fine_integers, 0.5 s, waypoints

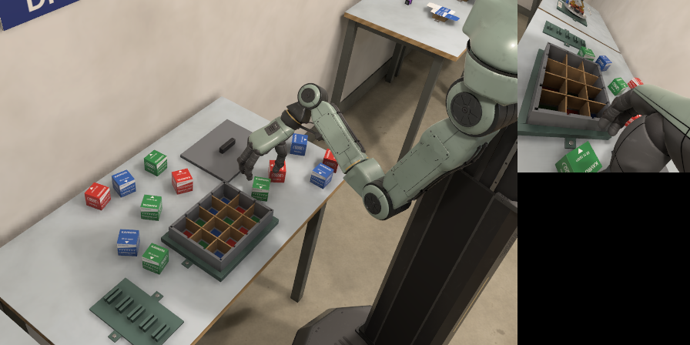R 183 -481 102, 6 -2 -100, 96 -27 7, 68, tips 19 12 148, 31 100 150, 8 99 150, -13 48 80. Base. Camera 987 362 1189, -50 -53 -69, -78 62 9
18279,-48060,10182,24626,18662,629,6827,1946,1203,14819,3093,9959,14967,821,9921,14959,-1335,4817,7966,0,0,0

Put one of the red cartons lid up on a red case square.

9327,-51264,8303,27944,14369,-52,6847,1954,1168,14819,3100,9980,14968,818,9939,14961,-1332,4821,7919,-2,0,0
